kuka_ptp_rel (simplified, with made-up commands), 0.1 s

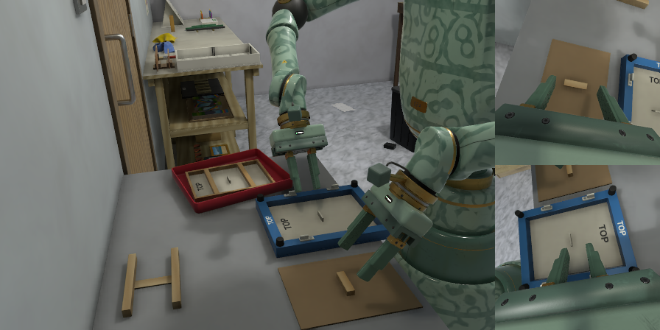R joints 79 15 -110 85 -100 35 -31, 439 72 68, 1 60 -80, 100 -3 0, 29. L joints 55 68 -93 118 27 -57 -84, 442 310 60, 62 -3 -79, -5 -100 0, 71. Torso joints 361. Base. Camera 716 830 506, -18 -88 -43, -97 23 -6

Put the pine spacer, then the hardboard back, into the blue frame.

R: PTP_REL {A1 -0.74, A2 3.52, A3 1.73, A4 -0.38, A5 4.39, A6 1.59, A7 -8.12}
